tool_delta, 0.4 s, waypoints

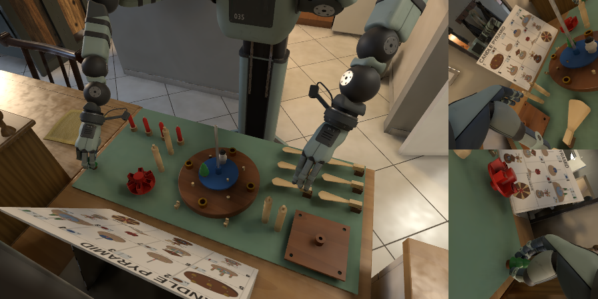R -408 611 497, -30 94 -19, 6 -18 -98, 16, tips 13 25 105, 20 52 106, 6 54 105, -8 34 55. L 179 484 367, 1 100 0, 66 0 75, 81, tips 13 10 103, 18 -89 104, 3 -89 105, -11 -90 102. Base. Camera 646, -2 75 66, 100 2 0

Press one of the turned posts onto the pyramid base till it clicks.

R499500499500500500484t501511497i499495498m500496498r500500498 L500500500500500500500 B500499500
